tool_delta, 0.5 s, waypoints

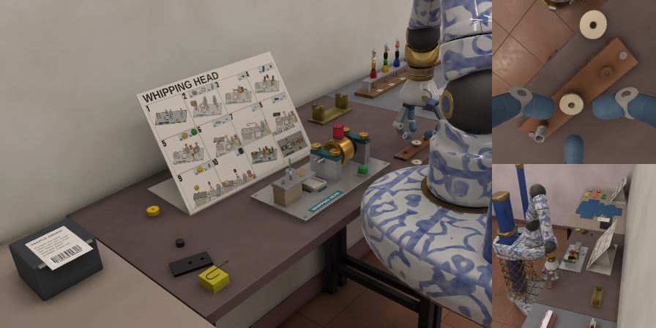R 374 542 1163, 0 100 0, -86 -1 51, 36, tips 0 -26 133, 23 13 133, -23 13 133. Base. Camera 581, -4 45 89, 100 9 0

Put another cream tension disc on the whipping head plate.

R497499524500500500499t500500500i500500500m501500500 B500500500
